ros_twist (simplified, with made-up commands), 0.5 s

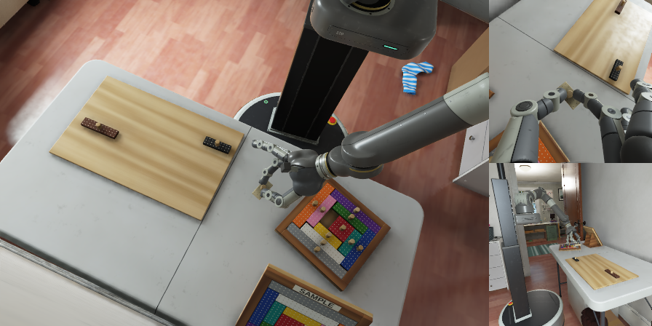R 491 -93 115, 14 -61 -78, -93 -34 10, 9, tips 0 -19 176, 30 110 167, 0 14 178, -30 111 168. Camera 880 -147 1015, -43 -2 -90, -26 96 10

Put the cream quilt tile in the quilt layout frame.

twist: {linear: {x: -0.001, y: 0.239, z: -0.002}, angular: {x: -0.01, y: -0.05, z: -0.04}}
gripper: {position: 0.000}
thumb: {thumb_x: 0.000, thumb_y: 0.000, thumb_z: 0.000}
index: {index_x: 0.000, index_y: 0.000, index_z: 0.000}
middle: {middle_x: 0.000, middle_y: 0.000, middle_z: 0.000}
ring: {ring_x: 0.000, ring_y: 0.000, ring_z: 0.000}
